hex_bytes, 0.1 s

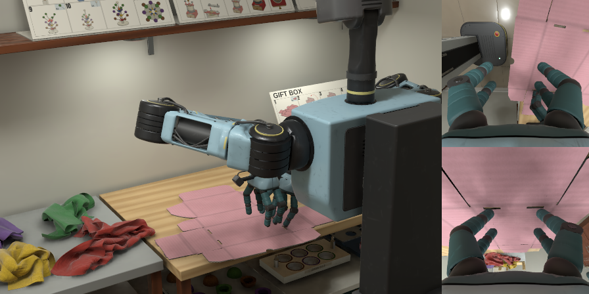R 130 798 1705, -38 91 -18, 40 -2 -92, 66, tips 19 -41 131, 19 41 131, -19 41 131, -19 -41 131. L 89 718 1548, 0 100 0, -51 0 86, 69, tips 19 43 131, 19 -43 131, -19 -42 131, -19 43 131. Base. Camera 827, -1 32 95, 100 3 0

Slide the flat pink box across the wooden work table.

80C80D81F80080080068E8008008008008008008008008008008008008008008008008008005FD800800800800800800800800800800800800800800800
